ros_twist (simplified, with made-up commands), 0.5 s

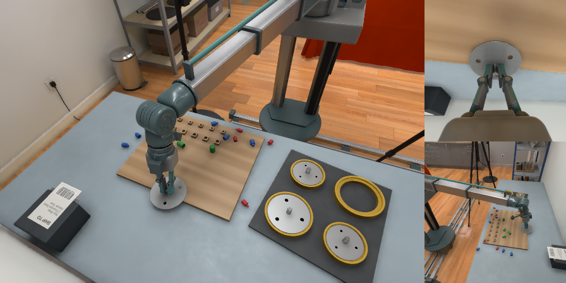R 1116 -206 35, 25 5 -97, -18 98 0, 11. Base. Camera 1369 97 633, -58 -32 -75, -41 91 -7

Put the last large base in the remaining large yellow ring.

twist: {linear: {x: -0.040, y: 0.105, z: 0.070}, angular: {x: 0.00, y: 0.00, z: -0.20}}
gripper: {position: 0.000}
cmd_vel: {linear: {x: 0.000, y: 0.000}, angular: {z: 0.000}}
